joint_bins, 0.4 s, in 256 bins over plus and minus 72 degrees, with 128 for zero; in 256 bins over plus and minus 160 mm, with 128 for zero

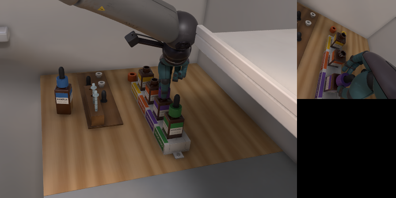R joints 72 68 46 68 -8 47 -78, 541 -358 118, -1 0 -100, 86 52 -1, 34, tips 16 22 124, 24 72 125, 7 71 125, -10 40 66, -21 39 60. Torso joints 791. Base. Camera -84 -709 534, 71 46 -53, 57 -82 7

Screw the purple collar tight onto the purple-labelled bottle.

128 128 128 128 128 128 128 76 127 125 128 128 123 128 128 127 128 128 128 128 128 128 128 128 128 128 128
